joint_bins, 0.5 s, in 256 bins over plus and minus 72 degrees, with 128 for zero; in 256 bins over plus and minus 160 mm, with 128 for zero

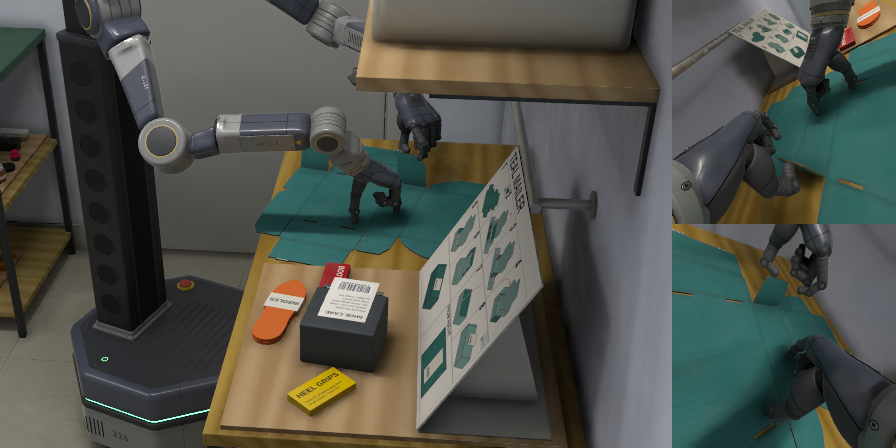R joints 26 49 -56 63 58 -63 -35, 601 -104 16, 0 -1 -100, 62 79 0, 53, tips 14 1 124, 16 94 125, 6 44 74, -10 41 66, -22 39 59. L joints 31 56 -72 72 60 -46 -12, 618 54 68, 15 -13 -98, -71 67 -20, 25, tips 18 -21 105, 16 -77 107, 6 -43 74, -10 -40 66, -22 -39 60. Torso joints 551. Base. Camera 1253 -1682 985, -37 78 -50, 90 43 1

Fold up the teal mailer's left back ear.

128 128 128 129 128 128 128 141 128 128 128 128 128 128 128 128 128 128 128 128 128 128 128 119 119 126 118 124 150 126 78 127 130 129 128 128 128 128 128 128 128 128 128 128 128 128 128 128 128 128
